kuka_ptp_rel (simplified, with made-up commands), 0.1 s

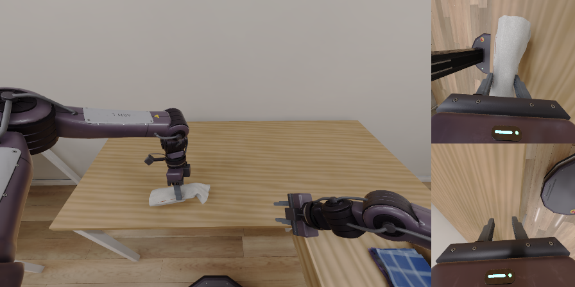R joints 83 94 -111 140 -37 -19 27, 357 -217 930, 40 34 -85, -91 0 -42, 38. L joints 102 24 -122 89 -72 29 63, 436 132 924, -34 -1 -94, 94 2 -34, 45. Torso joints 769. Base. Head 0 45. Camera 137 -2 1482, 70 0 -71, 0 -100 0

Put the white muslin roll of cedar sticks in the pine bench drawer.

R: PTP_REL {A1 -0.01, A2 0.02, A3 -0.01, A4 -0.11, A5 0.03, A6 0.12, A7 -0.07}
L: PTP_REL {A1 -0.03, A2 -0.14, A3 0.00, A4 -0.15, A5 -0.02, A6 0.06, A7 -0.01}
L: GRIP(43.1)
SET_base({forward -0.1, left -4.4, turn_left 0.02})
